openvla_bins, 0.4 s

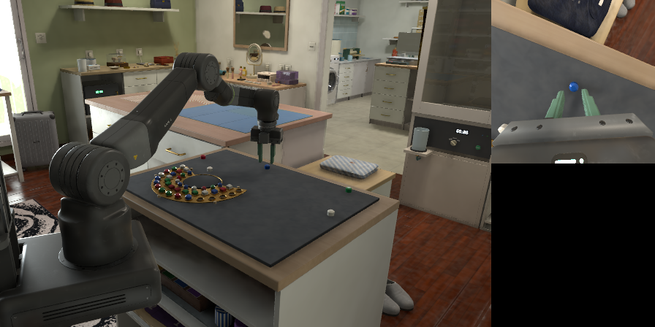R 76 -15 1509, 0 92 38, 95 12 -28, 33. Base. Camera 533, 2 -94 -33

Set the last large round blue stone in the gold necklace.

132 128 133 128 128 128 77 128 128 128
